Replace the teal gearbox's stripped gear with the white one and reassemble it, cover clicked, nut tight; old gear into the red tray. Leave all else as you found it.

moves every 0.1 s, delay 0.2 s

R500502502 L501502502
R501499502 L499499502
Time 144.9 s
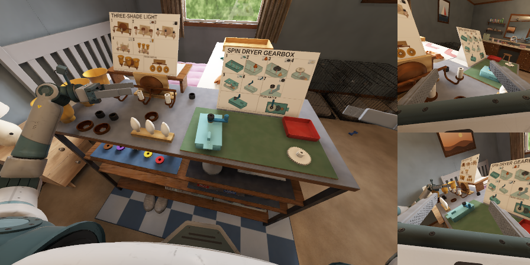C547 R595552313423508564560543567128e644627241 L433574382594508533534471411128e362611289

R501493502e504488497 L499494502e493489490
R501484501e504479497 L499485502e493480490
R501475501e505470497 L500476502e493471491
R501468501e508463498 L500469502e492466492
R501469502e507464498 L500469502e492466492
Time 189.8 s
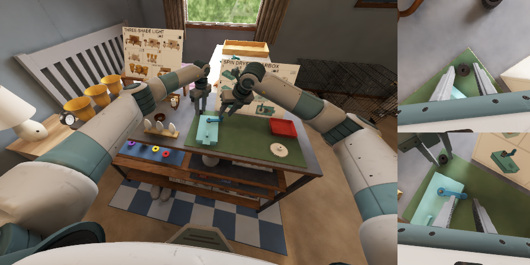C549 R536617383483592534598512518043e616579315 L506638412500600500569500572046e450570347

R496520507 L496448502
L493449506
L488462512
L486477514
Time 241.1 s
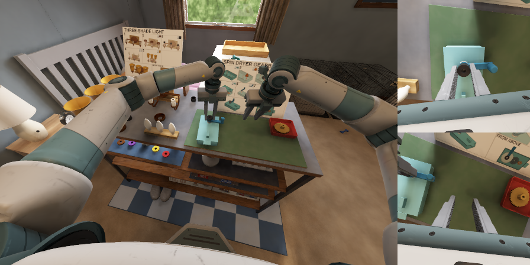C549 R563608367500594533600500500042e634568304 L518625384500600500600500492030e441565348

L499502499500572500500
L499502499500572500500
L499502499500573500500
L499502499500573500500
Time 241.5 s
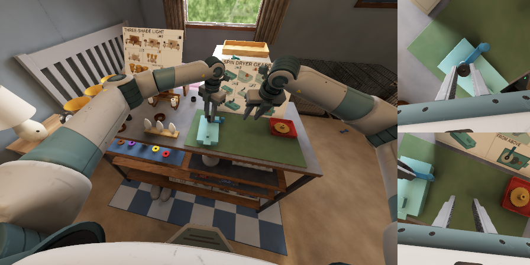C549 R563608367500594533600500500042e634568304 L518625384500600500564500423030e440563348

L499502499500573500500
L500502499500573500500
L500502499500573500500
L499502499500572500500
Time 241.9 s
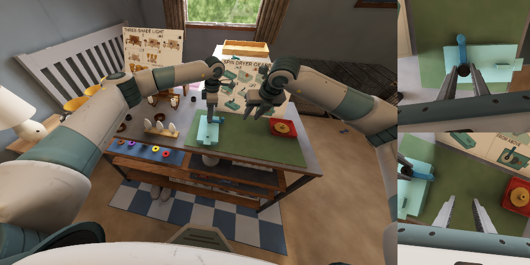C549 R563608367500594533600500500042e634568304 L518625384500600500489500401030e440562348

L499502499500572500500
L499502499500572500500
L499502499500573500500
L499502499500573500500
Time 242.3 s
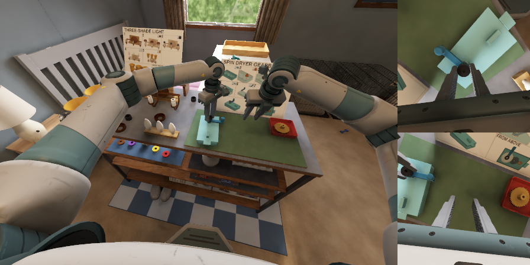C549 R563608367500594533600500500042e634568304 L518625384500600500421500439030e440561349

L499502499500573500500
L499502499500573500500
L499502499500572500500
L499502499500569500500
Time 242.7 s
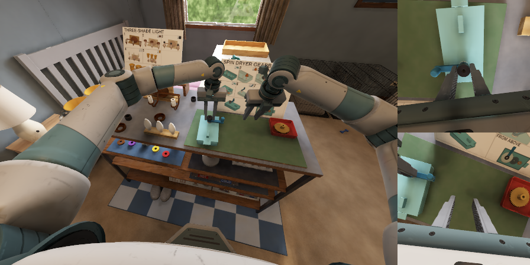C549 R563608367500594533600500500042e634568304 L518625384500600500401500515030e440560349

L499502499500550500500
L499502499500529500500
hold
hold
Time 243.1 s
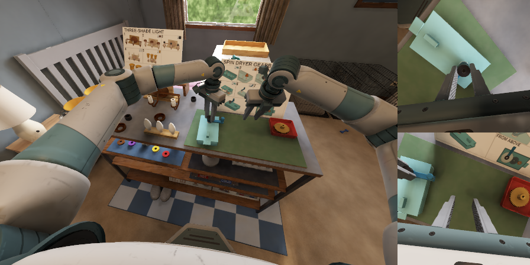C549 R563608367500594533600500500042e634568304 L518625384500600500438500578030e440559349

hold
hold
L499502499500499500512
hold
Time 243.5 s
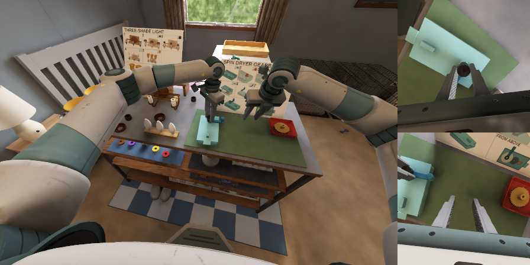C549 R563608367500594533600500500042e634568304 L518625384500600500446500584030e440559349

hold
hold
hold
hold
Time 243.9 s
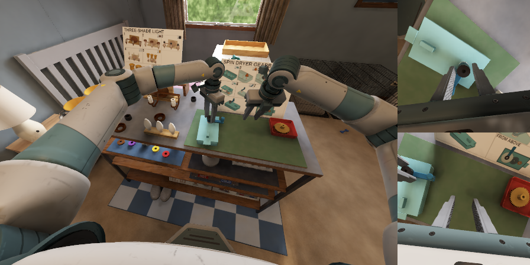C549 R563608367500594533600500500042e634568304 L518626384500600500445500584042e440559348

L499500499500478500500
L499500499500456500500
L499500499500437500500
L499500499500430500500
L499500499500428500500
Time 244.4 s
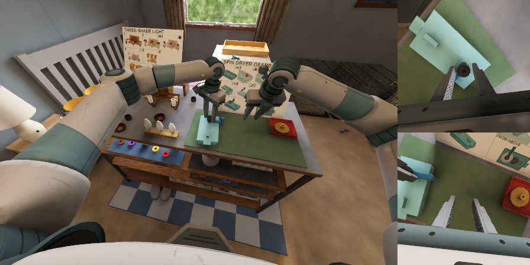C549 R563608367500594533600500500042e634568304 L518625384500600500425500566042e440559349

L499500499500427500500
L499501499500427500500
L499501498500427500500
L499501498500427500500
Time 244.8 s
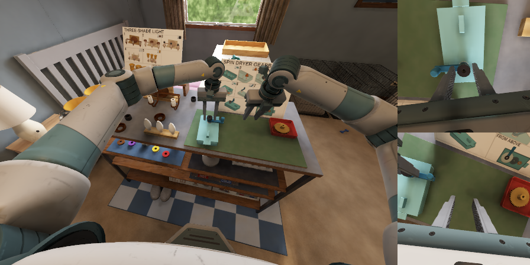C549 R563608367500594533600500500042e634568304 L518625384500600500400500493042e440560349

L499500499500427500500
L499500499500427500500
L499500499500428500500
L499500499500428500500
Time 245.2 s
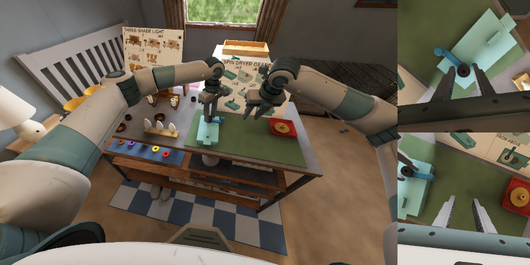C549 R563608367500594533600500500042e634568304 L518625384500600500436500423042e440561348

L499500499500428500500
L499500499500427500500
L499500499500427500500
L499500499500427500500e504507500
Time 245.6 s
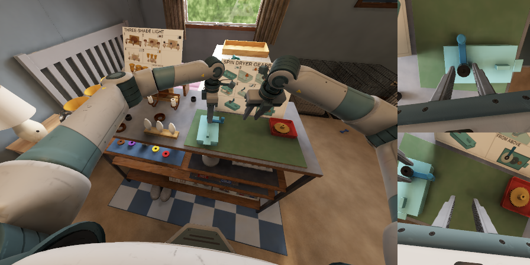C549 R563608367500594533600500500042e634568304 L518625384500600500511500401042e440562348

L499501499500427500500
L499501499500427500500
L499501499501427500500
L499500499500427500500
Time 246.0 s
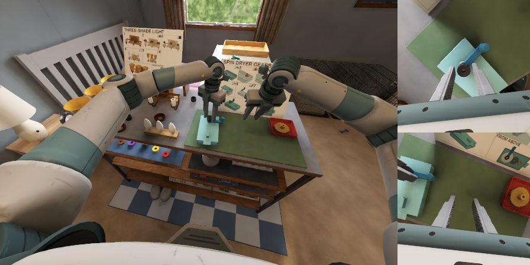C549 R563608367500594533600500500042e634568304 L518625384500600500579499439042e440563348

L499500499500427500500
L499500499500427500500
L499501499500428501500
L500500499500428501500
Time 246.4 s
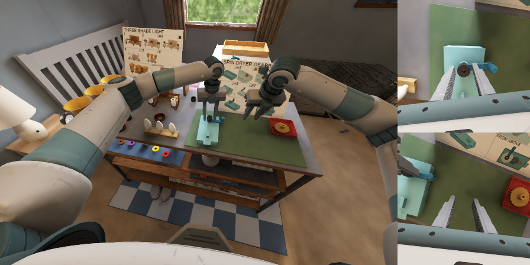C549 R563608367500594533600500500042e634568304 L518625384501600500599499515042e440565348

L500500499500431500500
L499500499500449500500
hold
hold
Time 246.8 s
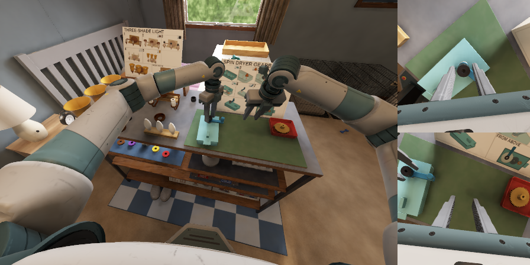C549 R563608367500594533600500500042e634568304 L518625384500600500559500580042e441567348

L499500499500497500460
L500500499500499500460
L500500499500500500469
hold
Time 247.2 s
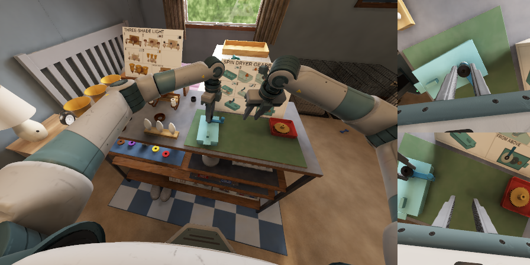C549 R563608367500594533600500500042e634568304 L517625384500600500545500589031e441568348

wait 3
L499501499500522500500
L499502499500545500500
L499502499500563500500
L499503498500570500500
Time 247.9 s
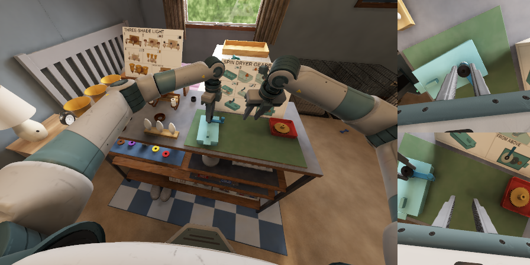C549 R563608367500594533600500500042e634568304 L518625384500600500549500587030e441567348

L499503498500572500500
L499503498500573500500
L499503498500573500500
L499503498500573500500
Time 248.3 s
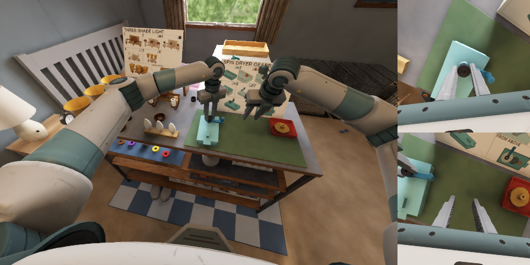C549 R563608367500594533600500500042e634568304 L518625384500600500594500533030e441566348

L499503498500573500500
L499503498500573500500
L499503498500573500500
L499503498500573500500
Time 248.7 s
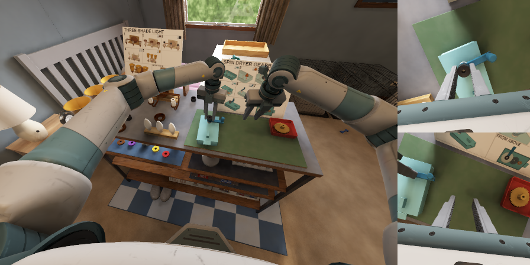C549 R563608367500594533600500500042e634568304 L518625384500600500589500455030e440564348

L498503499500573500500
L498503499500573500500
L498503499500573500500
L498503499500573500500
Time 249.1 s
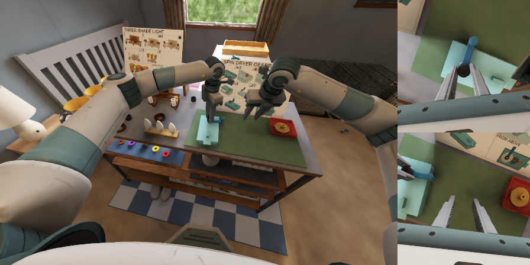C549 R563608367500594533600500500042e634568304 L518625384500600500529500404030e440562348

L498503499500573500500
L498503499500573500500
L498503499500573500500
L498503499500573500500
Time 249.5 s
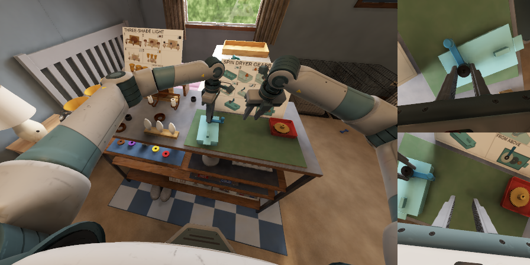C549 R563608367500594533600500500042e634568304 L518625384500600500451500413030e440561349

L498503499500573500500
L499503499500573500500
L499503499500573500500
L499503500500573500500
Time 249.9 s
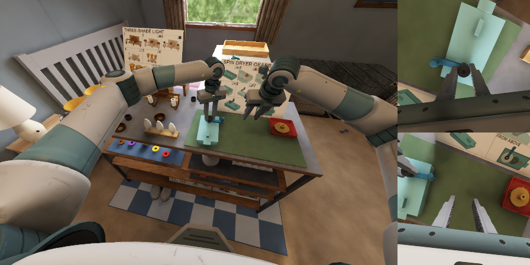C549 R563608367500594533600500500042e634568304 L518625384500600500403500475030e440560349

L499503500500573500500
L499503499500570500500
L499503499500551500500
L499503499500529500512
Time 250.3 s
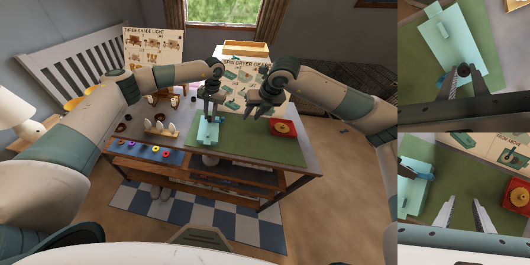C548 R563608367500594533600500500042e634568304 L518625384500600500415500553030e440559349

hold
hold
hold
L499500499
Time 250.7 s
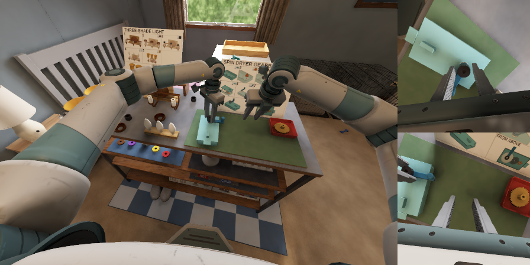C549 R563608367500594533600500500042e634568304 L518626384500600500446500584042e440559349

hold
hold
L499500499500478500500
L499500499500455500500
L499500499500437500500
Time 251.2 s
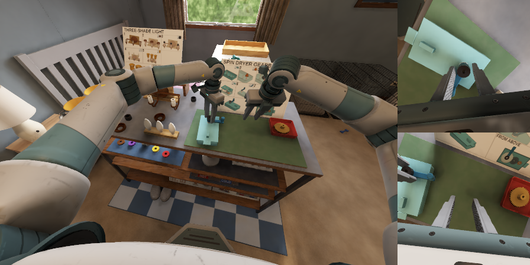C549 R563608367500594533600500500042e634568304 L518626384500600500446500584042e440559349

L499500499500430500500
L499500499500428500500
L499500499500427500500
L499500499500427500500
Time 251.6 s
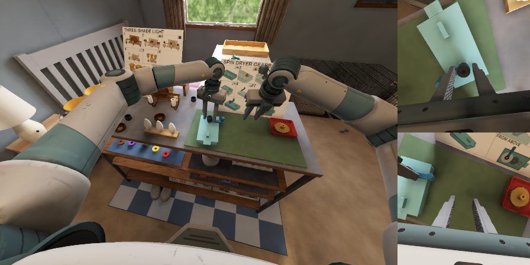C549 R563608367500594533600500500042e634568304 L518626384500600500406500534042e440559349

L499500499500427500500
L499500499500427500500
L499501499500427500500
L499501499500427500500
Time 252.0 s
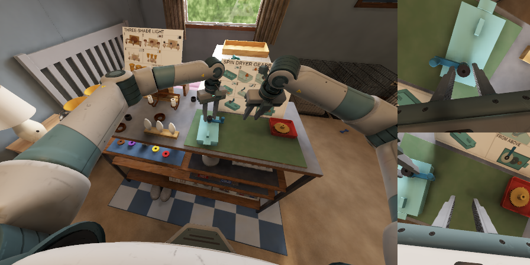C549 R563608367500594533600500500042e634568304 L518626384500600500410500456042e440560348

L499500499501427500500
L499500499501427500500
L499500499500427500500
L499500499500427500500
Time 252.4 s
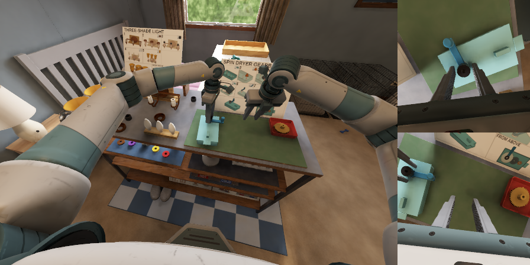C549 R563608367500594533600500500042e634568304 L518626384500600500470500405042e440561348

L500500499500427500500
L500500499500427500500e502507499
L499500498500427500500
L499500498500427500500
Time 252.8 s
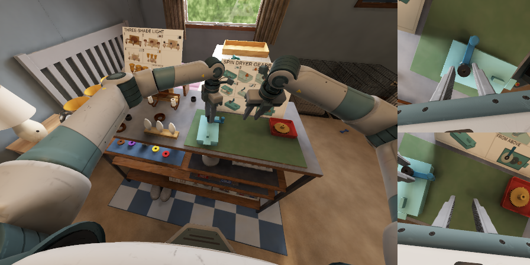C549 R563608367500594533600500500042e634568304 L518626384500600500548500413042e440562348

L499500499500427500500
L499500499500427500500
L499500499500427500500
L499500499500427500500
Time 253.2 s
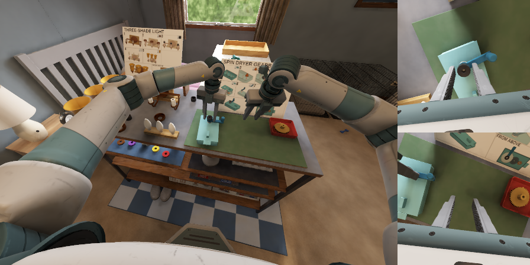C549 R563608367500594533600500500042e634568304 L518625384500600500597500475042e440564348

L499500499500427500500
L499501499500427501500
L499500499500431501500
L500500499500450500500
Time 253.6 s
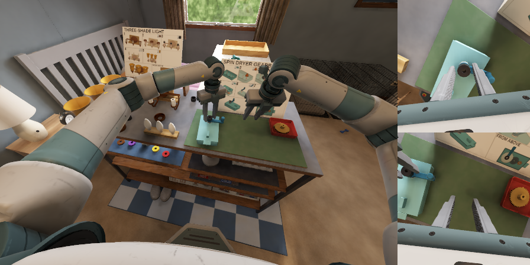C549 R563608367500594533600500500042e634568304 L518625384500600500585500552042e440566348

L499500499500471500500
hold
L499501499500497500460
L499500499500500500460
